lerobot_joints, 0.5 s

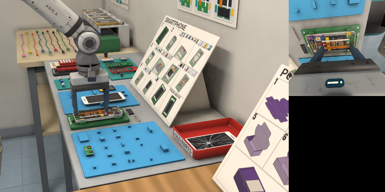R joints -5 11 125 5 44 -90, 460 46 34, 1 6 -100, -100 -3 -1, 85. Torso joints 340. Base. Camera 309 -1012 492, 27 89 -37, 96 -30 0
{"j1.pos": -4.7, "j2.pos": 11.1, "j3.pos": 124.6, "j4.pos": 4.8, "j5.pos": 43.8, "j6.pos": -90.3, "grip.pos": 77, "t1.pos": 339.8, "forward.pos": 0.0, "left.pos": 0.0, "turn_left.pos": 0.0}

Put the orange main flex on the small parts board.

{"j1.pos": -4.7, "j2.pos": 11.0, "j3.pos": 124.8, "j4.pos": 4.8, "j5.pos": 43.8, "j6.pos": -90.3, "grip.pos": 74, "t1.pos": 339.7, "forward.pos": 0.1, "left.pos": 0.0, "turn_left.pos": 0.0}
